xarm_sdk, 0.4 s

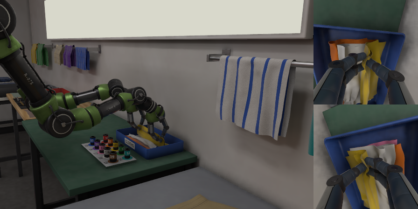R 712 -156 61, 23 -2 -97, -97 11 -23, 0, tips 0 -7 145, 12 6 146, -12 6 146. L 705 32 69, 22 0 -97, 97 0 22, 0, tips 0 7 146, 12 -7 147, -12 -5 147. Base. Camera 25 -1205 487, 52 82 -21, 84 -54 0
right.set_servo_cartesian([711.7, -155.9, 60.7, -166.9, 0.1, -96.4])
right.set_gripper_position(0)
right.move_thumb(0.0, -6.6, 144.6)
right.move_index(11.5, 5.8, 146.4)
right.move_middle(-11.5, 6.0, 146.2)
left.set_servo_cartesian([704.9, 32.5, 68.5, 167.0, 0.0, 89.8])
left.set_gripper_position(0)
left.move_thumb(0.0, 7.4, 145.7)
left.move_index(11.5, -7.0, 147.0)
left.move_middle(-11.5, -4.8, 146.9)
base.move(0.0, 0.0, 0.0)

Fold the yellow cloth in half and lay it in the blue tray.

right.set_servo_cartesian([702.5, -156.2, 50.5, -166.9, 0.0, -96.4])
right.move_thumb(0.0, 4.8, 138.9)
right.move_index(11.5, -4.2, 141.8)
right.move_middle(-11.5, -3.8, 141.7)
left.set_servo_cartesian([694.0, 32.4, 55.5, 167.0, 0.0, 89.8])
left.move_thumb(0.0, -7.6, 138.2)
left.move_index(11.5, 5.0, 141.6)
left.move_middle(-11.5, 6.9, 141.3)
base.move(0.0, 0.1, 0.0)
